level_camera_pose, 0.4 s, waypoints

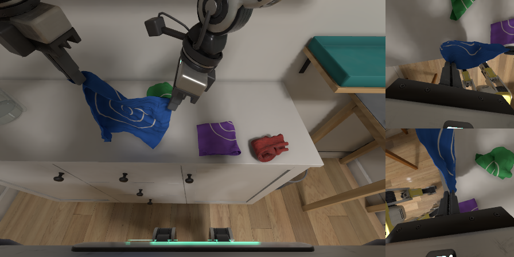R -45 267 263, -43 90 2, 6 1 100, 2. L -234 197 268, 2 99 11, 92 2 -39, 2. Base. Head 0 54. Camera 1286, 0 81 58, 100 0 0
R489567316457590502506501600002 L442549317502599511592502461002 B500500500 E500500

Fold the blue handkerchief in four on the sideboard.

R491559313474597502509500600000 L439552315501600505580502440000
